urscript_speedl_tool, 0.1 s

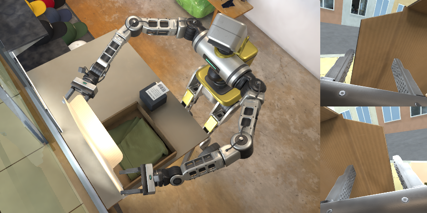R -333 1082 585, -44 0 -90, -90 0 44, 66. L -88 1082 245, -99 0 -13, -13 0 99, 66. Base. Camera 1403, 5 88 47, 100 -5 0

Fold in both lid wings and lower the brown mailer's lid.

speedl(in_tool([0.001, -0.001, 0.033, 0.00, 0.00, 0.00]), a=5) # right
rq_move(102) # right
speedl(in_tool([-0.002, 0.006, 0.035, 0.00, 0.00, 0.00]), a=5) # left
rq_move(101) # left
set_base([0.000, 0.000, 0.00])
